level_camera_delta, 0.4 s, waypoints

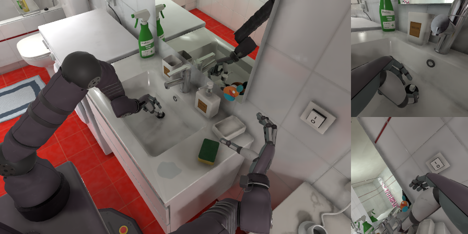R 207 573 424, -38 10 92, 84 -39 39, 114, tips 15 -24 137, 21 109 141, 4 109 141, -13 110 136, -28 111 118. L -72 881 766, 64 77 7, 11 0 -99, 20, tips 15 -17 139, 15 -68 140, 7 -35 79, -9 -32 70, -22 -32 62. Camera 919, 1 77 64, 100 -1 0

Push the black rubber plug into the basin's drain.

R500500500500500500500 L488494525500500500501t500501500i500502500m500500501r500500500l500500500
